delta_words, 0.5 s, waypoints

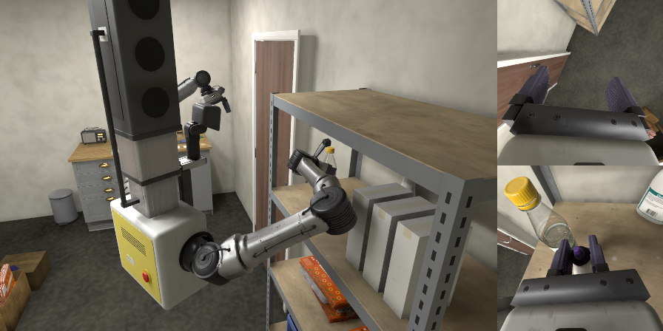R 312 483 1148, 76 42 50, 55 -1 -83, 29. L -141 322 1445, 40 91 -10, -80 29 -53, 94. Base. Camera 631, 0 37 93, 100 1 0

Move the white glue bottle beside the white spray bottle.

R up 19 tipaway 0 close 6 L right 0
